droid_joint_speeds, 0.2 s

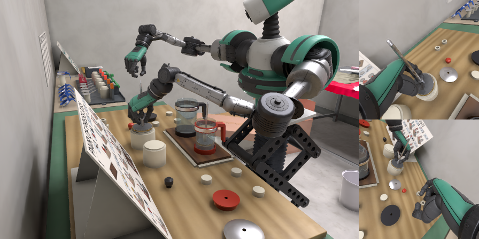R joints 91 74 -67 105 98 -69 -9, 512 -278 225, 0 0 -100, 77 64 0, 11, tips 18 28 107, 17 66 108, 7 43 74, -10 40 66, -21 39 59. L joints 74 26 -63 91 60 -65 39, 568 -34 122, -12 -28 -95, -91 41 0, 8, tips 15 -35 124, 24 -58 125, 6 -58 125, -10 -43 56, -22 -42 51. Torso joints 232. Base. Camera 799 831 466, -38 -85 -36, -92 40 1

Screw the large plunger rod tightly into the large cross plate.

[0.00, 0.00, 0.00, 0.00, 0.00, 0.00, -0.01, 0.88, 0.000, 0.000, 0.000, 0.000, 0.000, 0.000, 0.000, 0.000, 0.000, 0.000, 0.000, 0.000, 0.000, 0.000, 0.000, -0.02, -0.21, -0.20, 0.48, -1.46, -0.96, 2.45, 1.00, 0.000, 0.006, 0.001, -0.002, -0.001, 0.006, 0.000, 0.000, 0.000, 0.000, 0.000, 0.000, 0.000, 0.000, 0.000, 0.000, 0.000, 0.000, 0.00]
